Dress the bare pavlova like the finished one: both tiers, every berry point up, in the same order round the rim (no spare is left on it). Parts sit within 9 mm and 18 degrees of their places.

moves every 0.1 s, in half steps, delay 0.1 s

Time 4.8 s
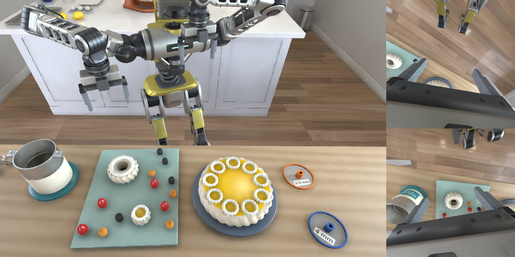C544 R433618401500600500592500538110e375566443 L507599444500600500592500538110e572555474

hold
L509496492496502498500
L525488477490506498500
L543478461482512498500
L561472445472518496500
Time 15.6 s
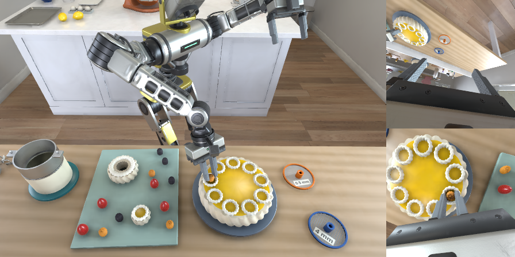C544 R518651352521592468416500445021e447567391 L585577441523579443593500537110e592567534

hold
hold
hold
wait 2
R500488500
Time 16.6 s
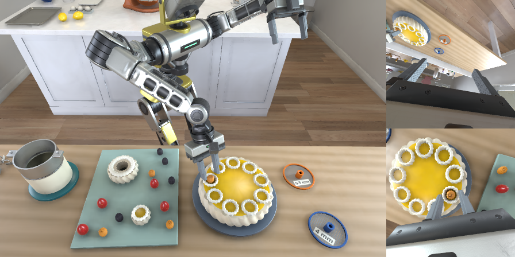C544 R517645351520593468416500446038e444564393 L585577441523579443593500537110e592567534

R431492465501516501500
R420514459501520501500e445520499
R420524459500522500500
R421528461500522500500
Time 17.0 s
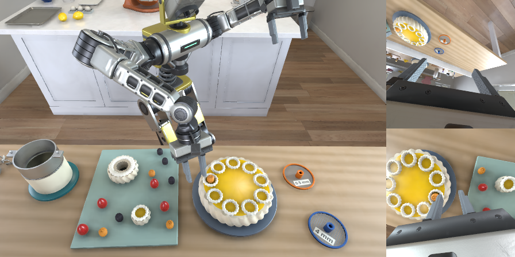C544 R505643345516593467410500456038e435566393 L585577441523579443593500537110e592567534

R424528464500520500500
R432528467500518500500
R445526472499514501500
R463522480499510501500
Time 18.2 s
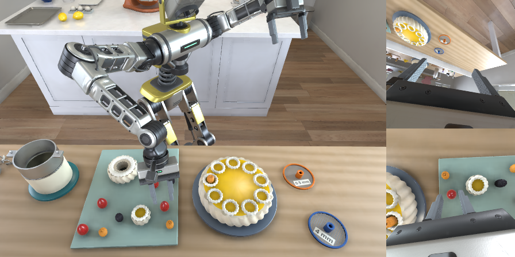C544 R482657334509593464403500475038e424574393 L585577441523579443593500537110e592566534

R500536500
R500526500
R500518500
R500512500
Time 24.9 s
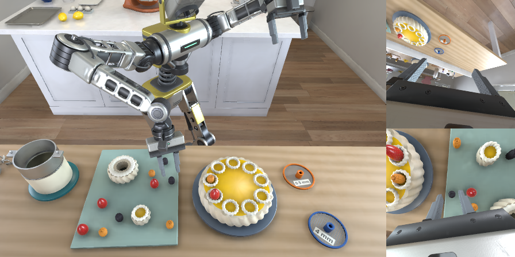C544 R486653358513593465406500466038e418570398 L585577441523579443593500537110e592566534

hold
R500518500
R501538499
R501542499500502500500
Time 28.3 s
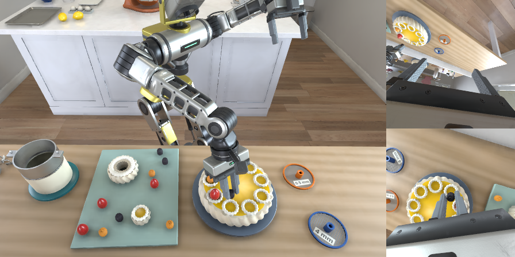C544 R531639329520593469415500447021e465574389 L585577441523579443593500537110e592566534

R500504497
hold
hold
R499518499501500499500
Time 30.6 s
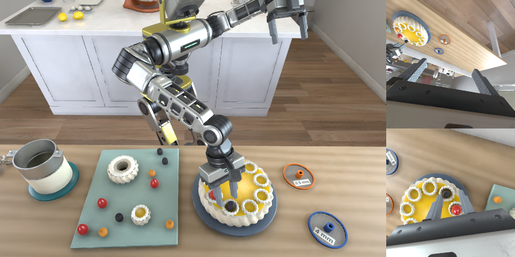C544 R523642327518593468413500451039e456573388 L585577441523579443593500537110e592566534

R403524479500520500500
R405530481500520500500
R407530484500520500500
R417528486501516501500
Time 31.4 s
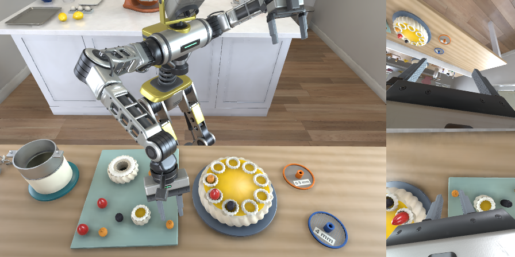C544 R489652321510593464404500473039e436576388 L585577441523579443593500537110e592566534

hold
hold
hold
hold
R504520502
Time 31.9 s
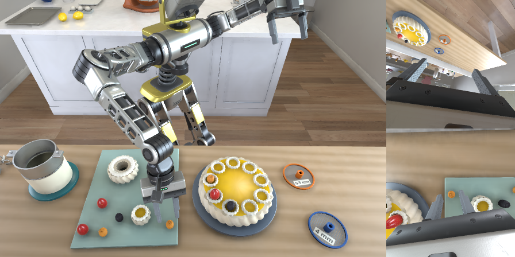C544 R487654320510593464404500474039e435577388 L585577441523579443593500537110e592566534

R507538502501500499500
R504542502
R501534499
R500526500
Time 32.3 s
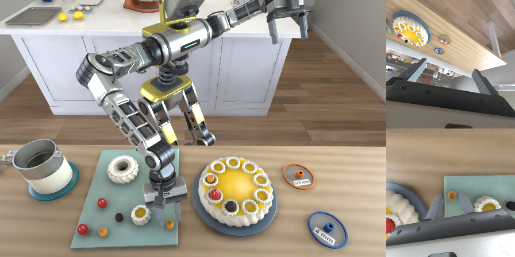C544 R488661320510593464404500474039e437579387 L585577441523579443593500537110e592566534

R501518501
R500512500
R500506500
hold
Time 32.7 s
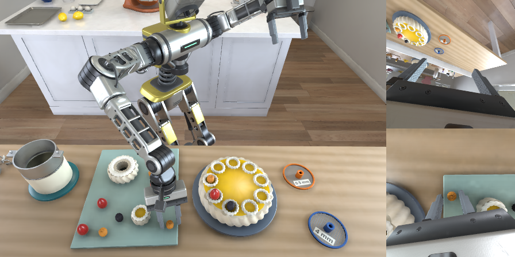C544 R488665320510593464404500474039e438581386 L585577441523579443593500537110e592566534

hold
R500500500500500500481
hold
hold
hold
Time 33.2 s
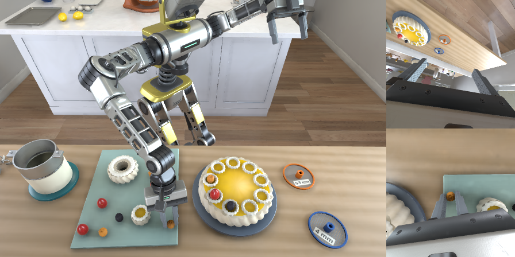C544 R488665320510593464404500474021e438581386 L585577441523579443593500537110e592566534

hold
hold
R500486500
R500470500499500501500
R503452500
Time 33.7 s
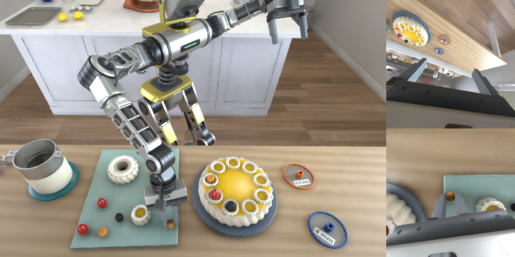C544 R488663320510593464404500474021e438580387 L585577441523579443593500537110e592566534

R510438499500498500500
R531426496500494500500
R554422494500488500500
R563432495500486500500
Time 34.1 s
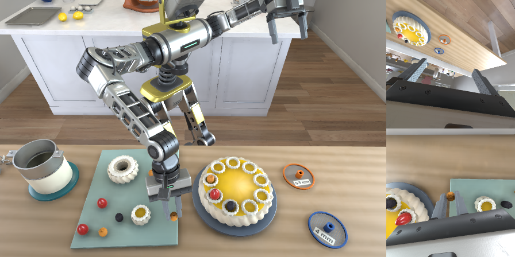C544 R493648320511593464404500470021e438575388 L585577441523579443593500537110e592566534

R558450496500490500500
R544468495500494500500
R531480496500496500500
R516490497
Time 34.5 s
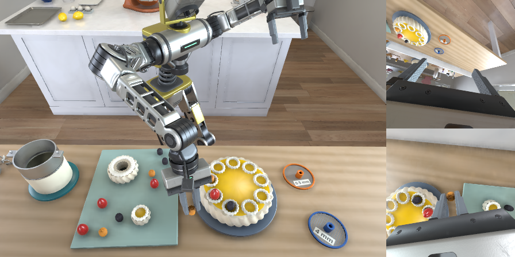C544 R504638319513593465407500464021e447572388 L585577441523579443593500537110e592566534

hold
hold
B500500501
B500500511
B500500528
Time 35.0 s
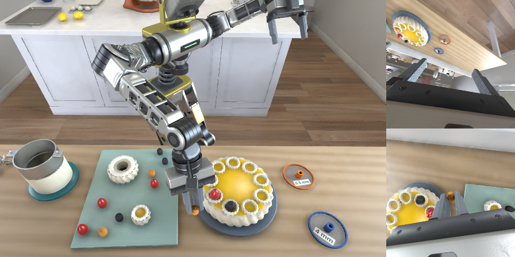C544 R506637318514593465407500463021e449572388 L585577441523579443593500537110e592566534

R504500502 L503500503 B500500544
B500500554
B500500555
R500500500500498500500 B500500547
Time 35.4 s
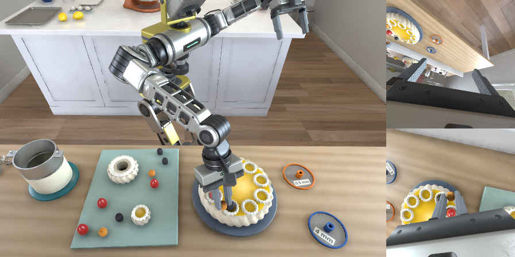C544 R533638324519593467413500450021e469572385 L594577457531579447587500550110e586566552

B500500532
R497500500 B500500514
R496500498500502500500 L499500496
hold
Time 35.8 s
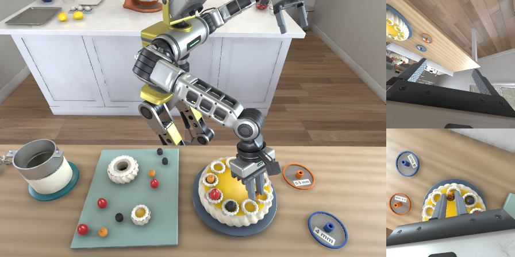C544 R547637329521593469418500443021e476572385 L597577466535579449582500557110e583566558

hold
hold
hold
hold
R500528500
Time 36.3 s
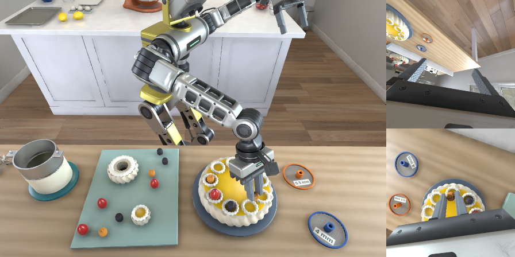C544 R546637329521593469417500444021e476572385 L597577466535579449582500557110e583566558

R501556499
R500556497
R499540499
R499526501
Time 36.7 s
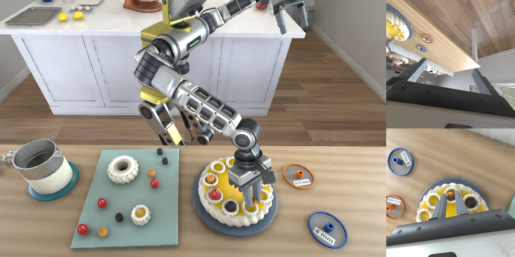C544 R547646329521593469417500444021e477575384 L597577466535579449582500557110e583566558

R500518500
R500514500
R500508500500500500518
hold
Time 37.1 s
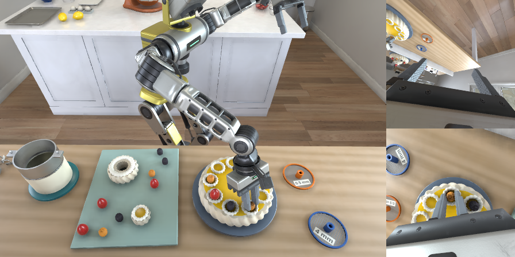C544 R547651329521593469417500444023e478577383 L597577466535579449582500557110e583566558

R500500500
hold
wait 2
R500486500
R499472501
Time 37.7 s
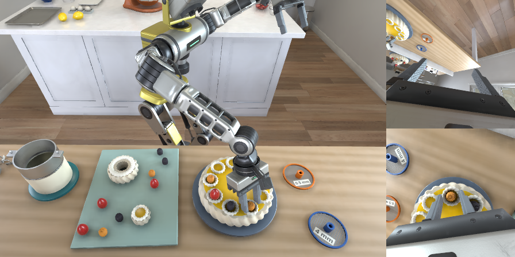C544 R547650329521593469417500444039e478577383 L597577466535579449582500557110e583566558

R491458502501502499500
R478450506501504499500
R448462517500508500500
R419482527499514501500e413474503
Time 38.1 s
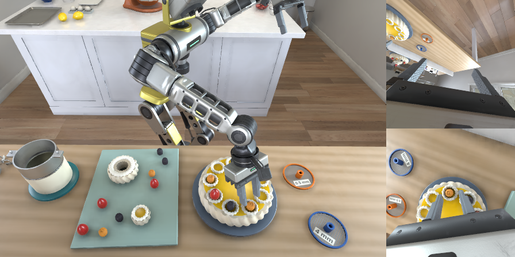C544 R543642330521593469416501445039e474573384 L597577466535579449582500557110e583566558

R404500530500516500500
R404510530501518501500
R405514532501520501500
R402516532500520500500
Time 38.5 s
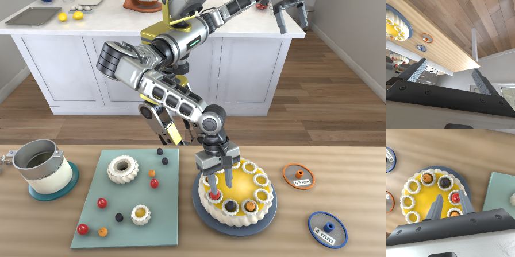C544 R520642338516593466409500458039e449569386 L597577466535579449582500557110e583566558

R402516532500520500500
R405516532501520501500
R403516533501520501500e430492536
R402516532500520503500e442464549
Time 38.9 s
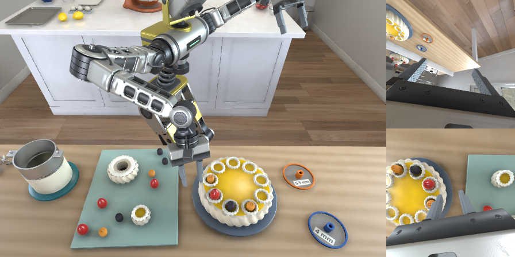C544 R499646345512593464404501472039e429572392 L597577466535579449582500557110e583566558

R401514530500520503500e456452556
R404518530501520501500
R415520528501516501500
R431522522500512500500
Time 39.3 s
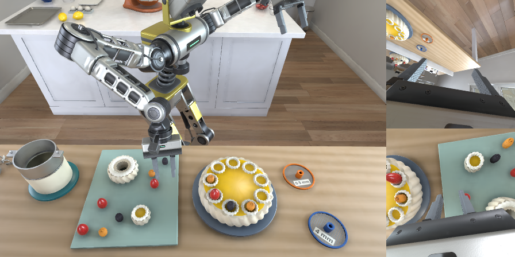C544 R478649352506593463401501486039e421563404 L597577466535579449582500557110e583566558

R455522513500508500500
R477520507501504501500
R490512504
hold
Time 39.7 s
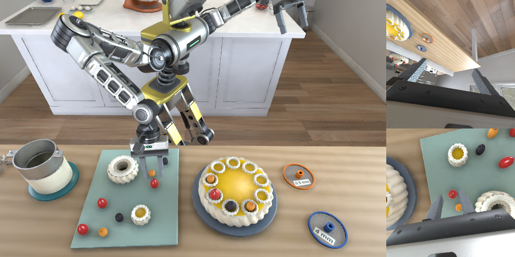C544 R472653354505593463401501490039e419561406 L597577466535579449582500557110e583566558

R500500500
hold
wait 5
R503520500
R503540500499500501500
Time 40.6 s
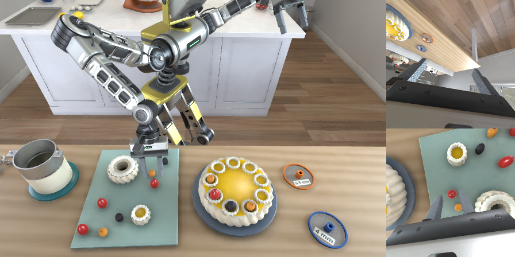C544 R472654354504593463401500489039e419561406 L597577466535579449582500557110e583566558

R501544499
R500536500
R499526501
R500518500
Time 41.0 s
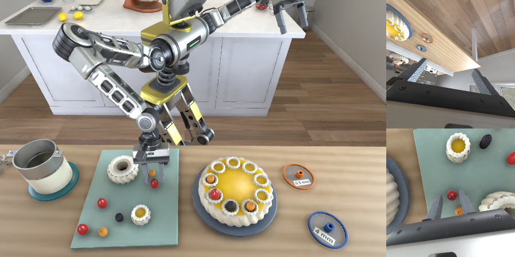C544 R472662354504593463401500489039e421565401 L597577466535579449582500557110e583566558

R499510499
R500506500
hold
hold
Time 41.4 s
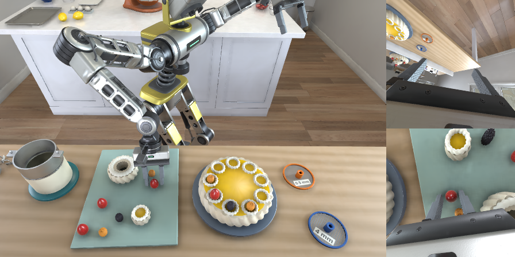C544 R472665354504593462401500489039e421567400 L597577466535579449582500557110e583566558

R500500500500502500488
hold
R500500500500500500500
hold
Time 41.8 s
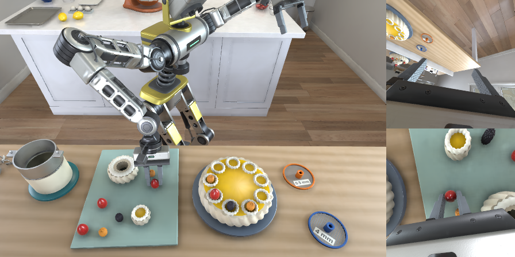C544 R472665354504593462401500490027e421567400 L597577466535579449582500557110e583566558

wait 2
R500486500
R501470499
R510454499500496500500
R524444497501494499500
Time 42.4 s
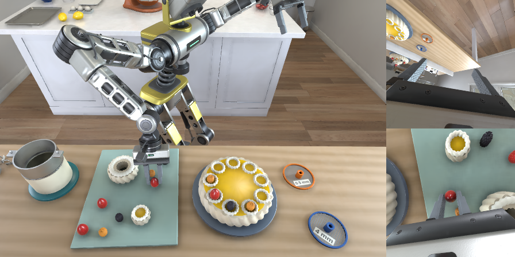C544 R472662354504593462400500490027e421566401 L597577466535579449582500557110e583566558

R556448490501490499500
R586456482500484500500
R603470480501480501500e535540447
R606480480500478500500e544550441
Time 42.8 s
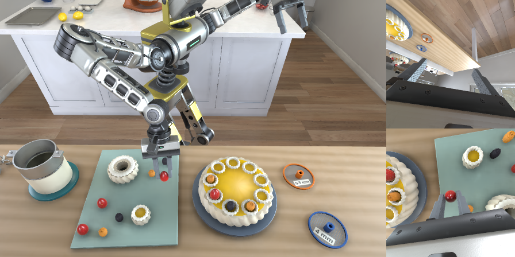C544 R487650351508593463402500480027e425569396 L597577466535579449582500557110e583566558

R599484481500480500500e545554446
R590484483499480499500e550538457
R590484483499480499500e568496474
R597482482499478499500e586466485
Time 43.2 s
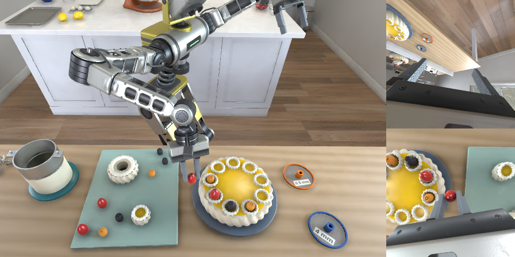C544 R505647348512593465406500467027e433576388 L597577466535579449582500557110e583566558

R607480481499476499500
R610480482499476499500
R613480482500476497500
R613480482500476497500
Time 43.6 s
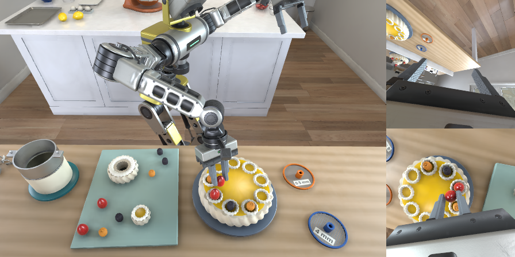C544 R530643343518593468414499450027e459569385 L597577466535579449582500557110e583566558

R606482483499480499500
R591486485497484497500
R573492488497486497500
R551498491499490499500
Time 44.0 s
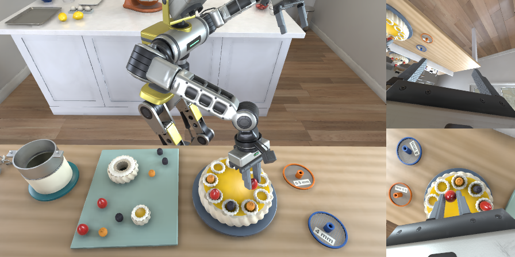C544 R551640339523593471421500438027e477572385 L597577466535579449582500557110e583566558

R531502496
R514502498499498499500
hold
hold
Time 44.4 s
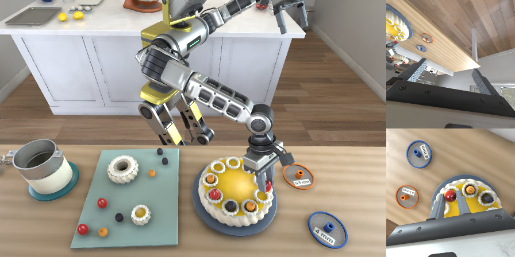C544 R557640338524593472424500435027e481573386 L597577466535579449582500557110e583566558

hold
R500516500
R500534500
R501540499
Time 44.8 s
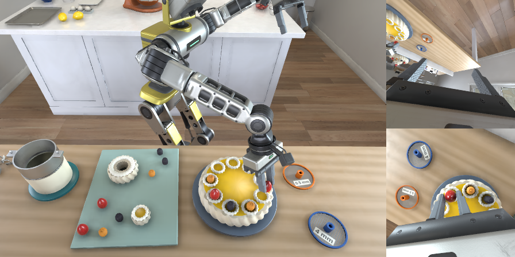C544 R557643338524593471424500435027e482574385 L597577466535579449582500557110e583566558

R501534499
R500526500
R499518501
R499514501
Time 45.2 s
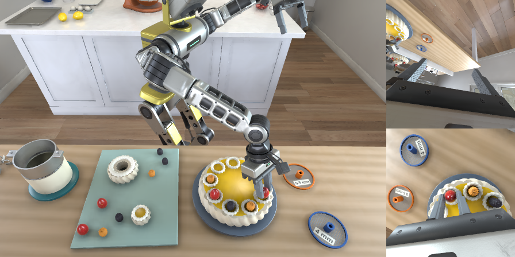C544 R557649338524593471424500435027e483576385 L597577466535579449582500557110e583566558

R500508500500500500511
hold
hold
R500500500
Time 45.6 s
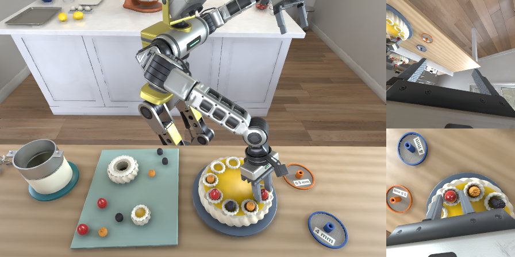C544 R557651338524593471424500435038e483577385 L597577466535579449582500557110e583566558

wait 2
R500486500
R500470500
R494452500500502500500e484486501
R482442498500504500500
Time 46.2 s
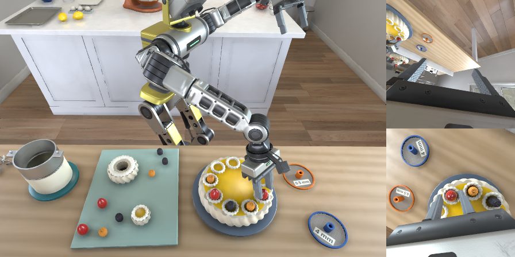C544 R557647338524593471424500436038e483575385 L597577466535579449582500557110e583566558

R447450492500508500500
R413470487500512500500
R396492486501514501500
R393508486501516501500
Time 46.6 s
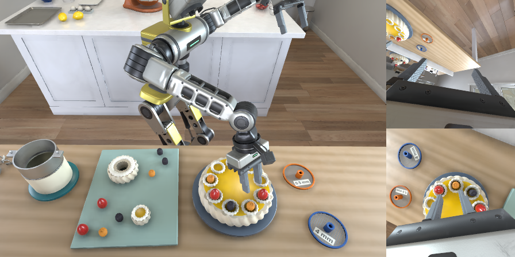C544 R543637336522593469419500441038e471570385 L597577466535579449582500557110e583566558

R393516486500516500500
R392518484500518500500e404528498
R392518484501520501500
R396516486501518501500
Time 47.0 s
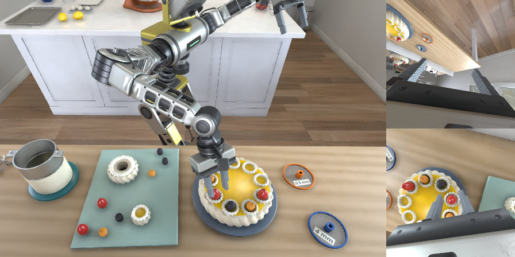C544 R519641333518593467412500452038e449573384 L597577466535579449582500557110e583566558

R423512489500514500500
R448508493499510501500e455542503
R458506495500508503500e462550502
R462508494501506501500e469558501
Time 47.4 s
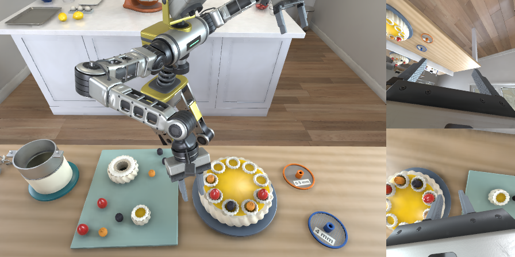C544 R503643331515593465408500461038e431587385 L597577466535579449582500557110e583566558

R466508495501504501500e481490512
R451508493499508501500e485430525
R423506489499516501500e473430535
R403514488500518500500
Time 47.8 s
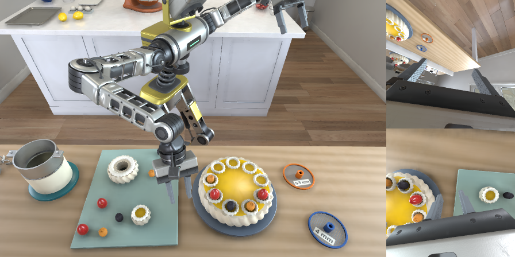C544 R493645330513593464406500466038e428583388 L597577466535579449582500557110e583566558

R396518486500518500500
R392518487501518501500
R392518487501516501500
R396518486501514501500
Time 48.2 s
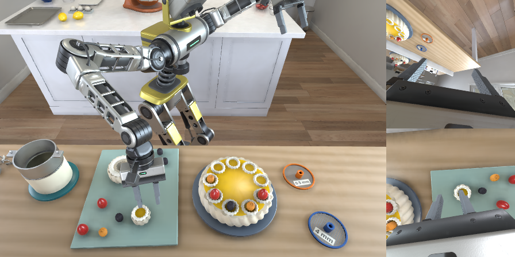C544 R470648327508593463402500479038e421573396 L597577466535579449582500557110e583566558

R409518488501512501500
R427516491500510500500
R449516495499508501500
R470514497
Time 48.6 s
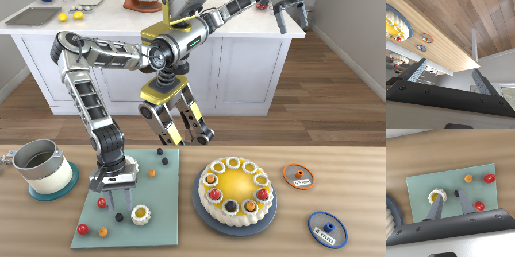C544 R452652325505593463401501488038e416571402 L597577466535579449582500557110e583566558

R487508498501502501500
hold
hold
R499520501
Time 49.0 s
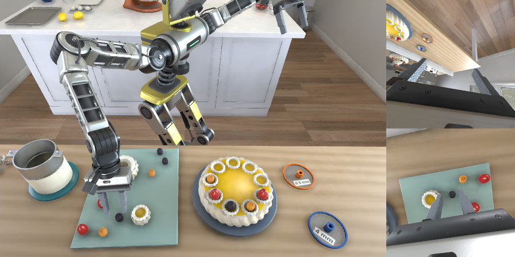C544 R449654325504593463401500489038e416571402 L597577466535579449582500557110e583566558

R496540501
R497544500
R497536500
R500528500
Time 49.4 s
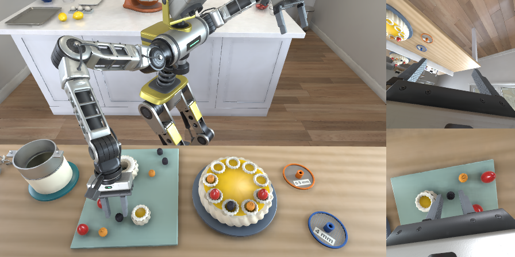C544 R449661325504593463401500489038e417573400 L597577466535579449582500557110e583566558

R500518500497500500500
R499510499
R500506500
hold
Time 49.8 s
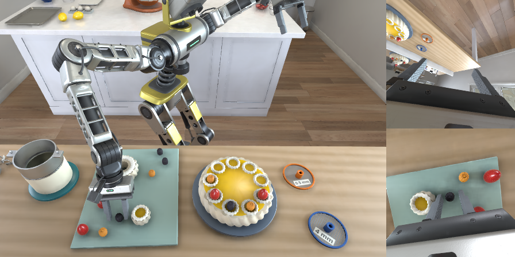C544 R449665325504592462401500489038e418574398 L597577466535579449582500557110e583566558

hold
R500500500500500500481
hold
hold
